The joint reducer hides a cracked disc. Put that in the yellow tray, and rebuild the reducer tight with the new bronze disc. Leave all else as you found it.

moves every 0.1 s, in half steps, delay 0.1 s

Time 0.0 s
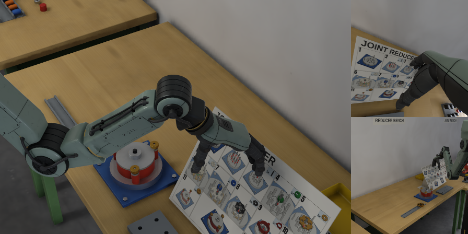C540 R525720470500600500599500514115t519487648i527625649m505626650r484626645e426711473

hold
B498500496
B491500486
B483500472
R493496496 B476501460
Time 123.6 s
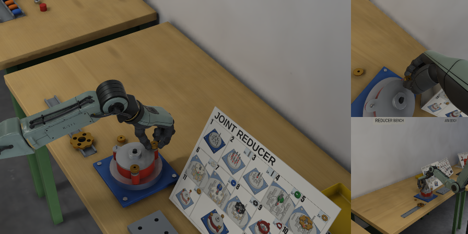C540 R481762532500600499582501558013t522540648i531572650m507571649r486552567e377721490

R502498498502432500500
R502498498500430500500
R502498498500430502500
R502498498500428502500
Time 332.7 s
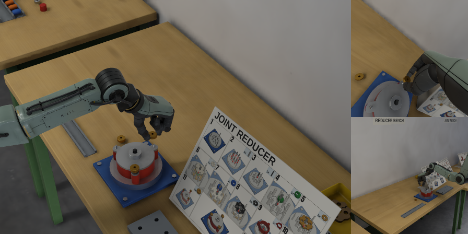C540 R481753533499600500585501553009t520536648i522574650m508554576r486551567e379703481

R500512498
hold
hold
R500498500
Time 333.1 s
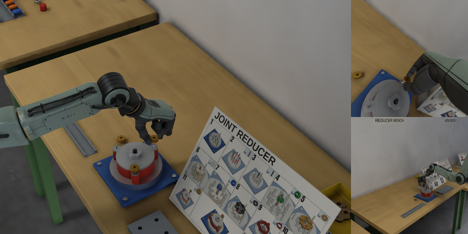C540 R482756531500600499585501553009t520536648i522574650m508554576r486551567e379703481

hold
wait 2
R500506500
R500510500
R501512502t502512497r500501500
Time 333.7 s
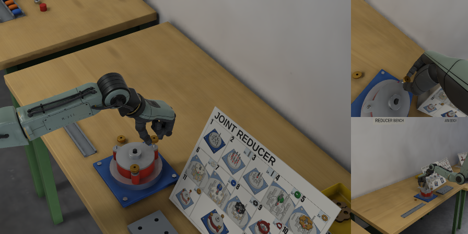C540 R482757531500600499585501553009t520536648i522574650m508554576r486551567e379703481

R500512500
R500510500
R500508500
R500508500
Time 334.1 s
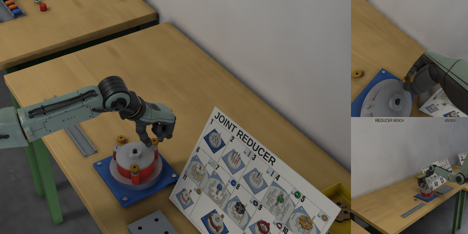C540 R482759532500600499585501553009t520536648i522574650m508554576r486552567e379703481

R500508500
R500506500
R500504500
hold
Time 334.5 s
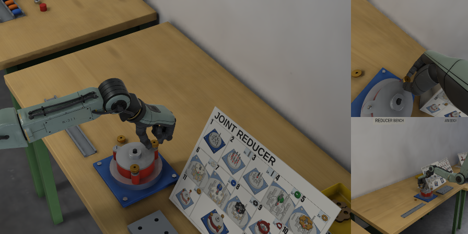C540 R482761532500600499585501553009t520536648i522574650m508554576r486552567e379703481

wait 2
Rt501506498i501494498
Rt500501500i500500501
Rt500499500i500501500
hold
Ri500501499
Rt500499500
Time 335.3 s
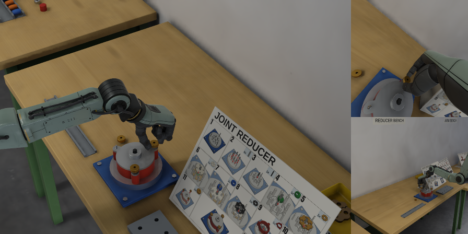C540 R482761532500600500585500553012t520533649i522575650m508554576r486552567e379703481

Rt500495500i499505500m500500501r500500501
Rt500494500i499506500m500500502r500498505
Rt500496500i499505500m500498509r500497508
Rt499500500m500498509r500497508
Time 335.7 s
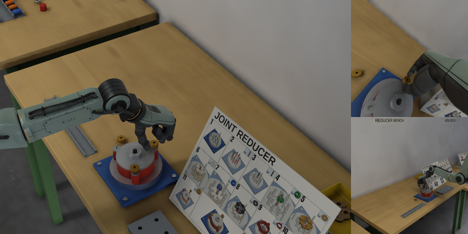C540 R482761532500600499585500553019t520529649i521580650m508553577r486550571e379703481

Rt500502500m500500508r500499506
Rm500501505r500500504
Rm500500503
Rt500501500m500500503
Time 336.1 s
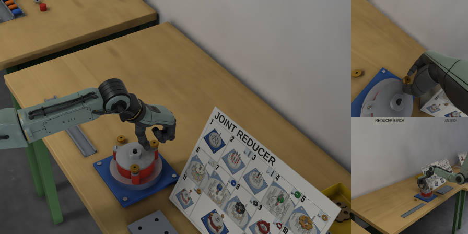C540 R482761532500600499585500553018t520530649i520582650m508552587r486548579e379703481

Rr500500501
R500494500t500498500i499502500
R500484500
R498474501
R495464505
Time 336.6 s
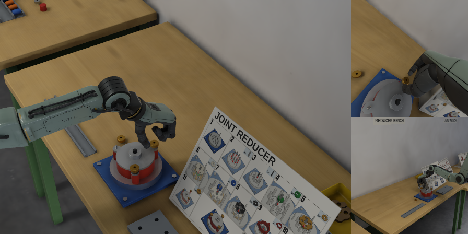C540 R482758532500600500585500553020t520529649i520584650m508552590r486548580e379703481

R484464515
R468480531
R451494548
R435500564
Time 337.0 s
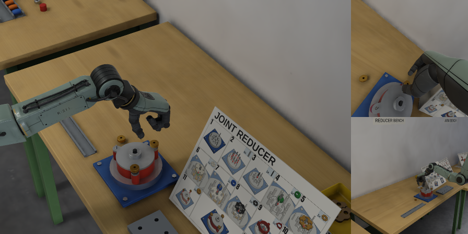C540 R477753537500600500585500553021t519528649i520584650m508552590r486548580e377704481

R427508573
R425522572
R435538562
R454556544
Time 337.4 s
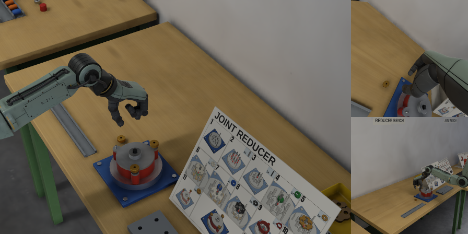C540 R461756552500600499585500552021t520528649i520584650m508552590r486548580e369705482

R473566526
R486568513
R495556505
R498536501
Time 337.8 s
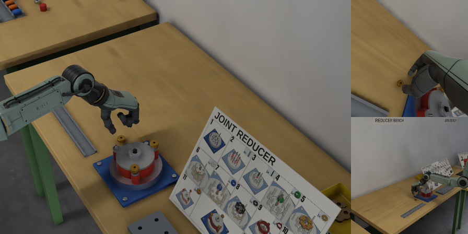C540 R456768558500600499585501553021t520528649i520584650m508552590r486548580e367705483

R500520500
hold
R500500498
hold
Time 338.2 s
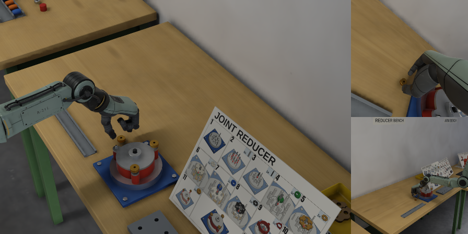C540 R455774558500600499585500553021t520528649i520584650m508552590r486548580e367705483

hold
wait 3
R498508500
R498514501
R498520501
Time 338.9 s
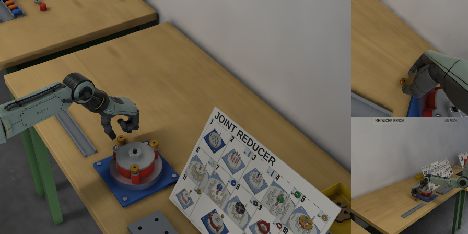C540 R455775558500600499585501553021t520528649i520584650m508552590r486548580e367705483

R500524500
R500522500
R500516500
R500508500
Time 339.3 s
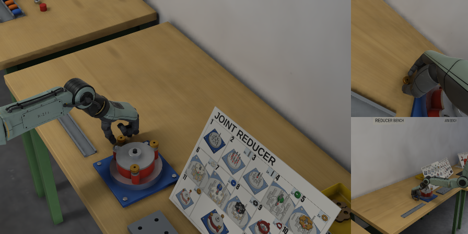C540 R455780558500600499585501553021t520528649i520584650m508552590r486548580e367705484

hold
hold
Rt500504500i501496500
Rt500507500i501492500
Rt500510500i501489500
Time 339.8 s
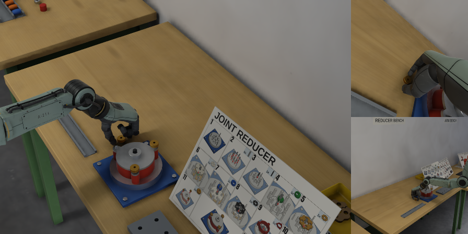C540 R455780558500600500585500553020t520529649i520583650m508552590r486548580e368705484

Rt500510500i501494500
Rt500499500i500498500
Rt501503499i501493498m500500499r500500499
R500502500t501508497i502488496m500499496r500500496
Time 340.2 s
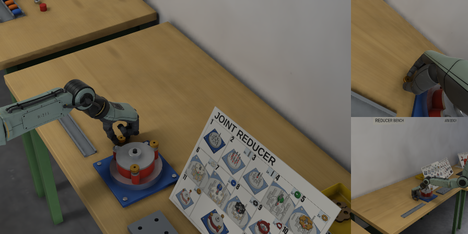C540 R455780558500600500585500553010t519535649i521577651m508552590r486548580e367705484

Rt501512497i502487496
Rt501513496m500500496r500500496
Rt501514497i501488497m500500496r500500497
Ri502488497m500500496r500500497
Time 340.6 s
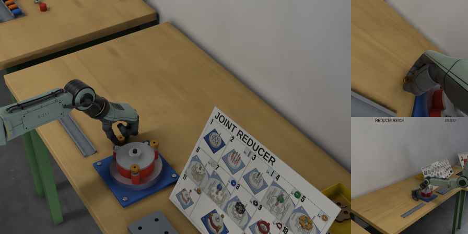C540 R455780558500600500585500553009t519535649i521574650m508552586r486548576e367705484

Rt501509498i501491498m500500496r500501497
Rt501506499i501495499m500500496r500501497
R500498500r500501497
R500494500m500501498r500501498
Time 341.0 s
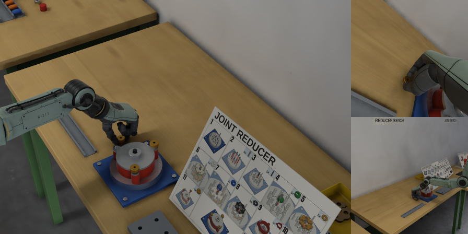C540 R455780558500600500585500553010t519535649i521575650m508552580r486549571e367705484

R500488500r500501499
R500482500
R500484500
R500492500
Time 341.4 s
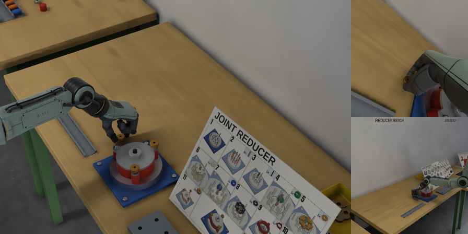C540 R455778558500600500585500553010t519535649i521575651m509553578r486550569e367705483

hold
hold
R502490500
R500476500
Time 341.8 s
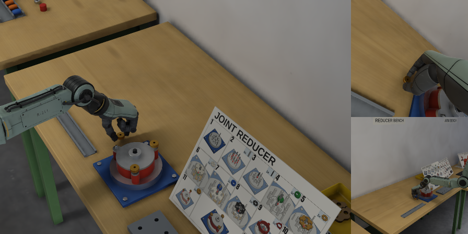C540 R455777558500600499585501553010t519535649i521575651m509553578r486550569e367705483

R500456500
R500440498
R500424490t502507498i501493498
R499420477t502508498i501492498
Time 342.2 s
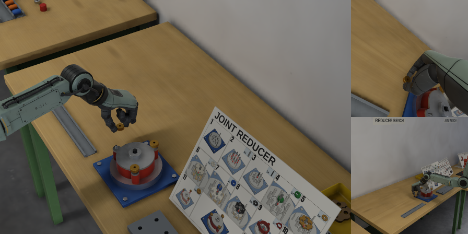C540 R455766557500600500585500553010t519535649i521575651m509553578r486550569e366706483

R499434454t502509497i501491497m500501499r500501499
R500454432t501511497i501489497m500501498
R500478416t501512497i502488497r500501498
R501494412t501513497i502487497
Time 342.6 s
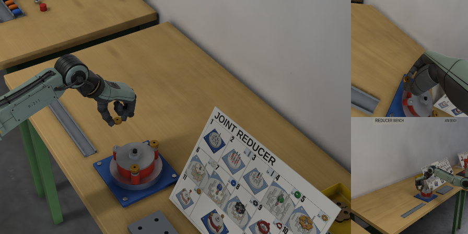C540 R455753546500600500585500553010t520535648i521575650m509554577r486551569e362706478

R499504428i502487496m500500499
R500508449
R501514471
R501518488t500509498i501492498
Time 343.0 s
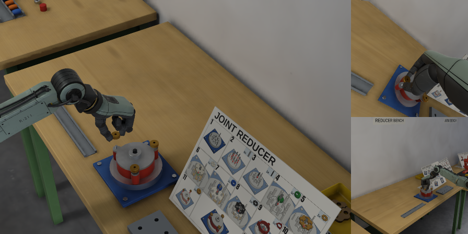C540 R455753532500600500585500553010t520535649i521574650m509554576r486552567e356707473

R500512498t500508498i501493498
Rt500506499i501495499m500500501r500500501
hold
Rm500499502r500499502
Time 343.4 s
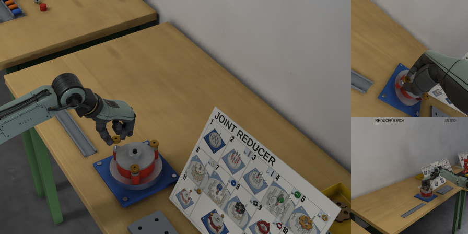C540 R455756531500600500585500553011t520535649i521575651m509554576r486552568e356707472

R500500500
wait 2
R498506500
R498512500
R498512500
